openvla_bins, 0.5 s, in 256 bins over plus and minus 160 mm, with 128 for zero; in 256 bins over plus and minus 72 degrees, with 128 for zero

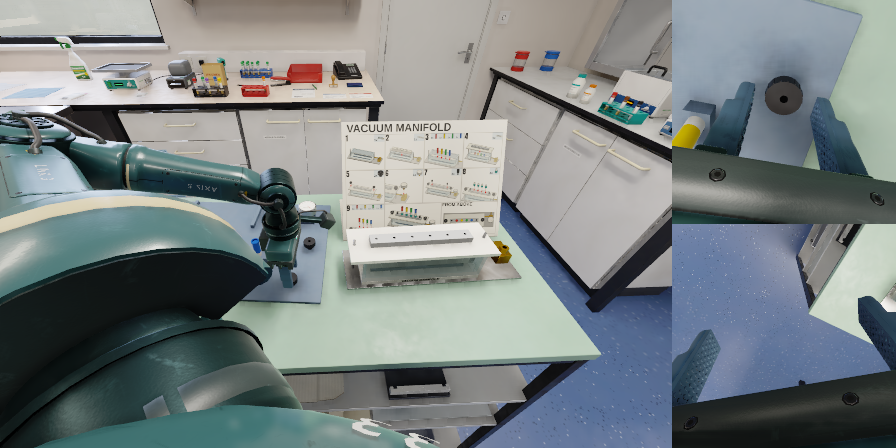R 356 9 100, 0 76 64, -68 -48 56, 110. L -99 104 598, 0 76 64, -4 64 -76, 46. Base. Head 47 40. Camera 514, 0 -77 -64

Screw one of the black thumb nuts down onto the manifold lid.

128 128 128 128 128 128 255 128 138 136 128 128 128 106 128 128 128 128 128
